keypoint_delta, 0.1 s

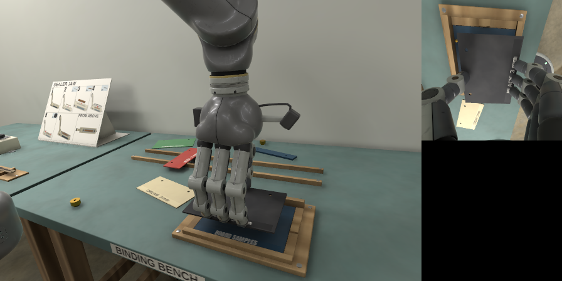R 24 225 376, -1 100 0, -44 0 -90, 83, tips 0 -56 176, 30 50 178, 0 50 178, -30 50 178. Base. Camera 302, -3 31 95, 100 8 0

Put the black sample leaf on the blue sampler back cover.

R500501499495501486507501513t500506500i500496500m500496500r500496500
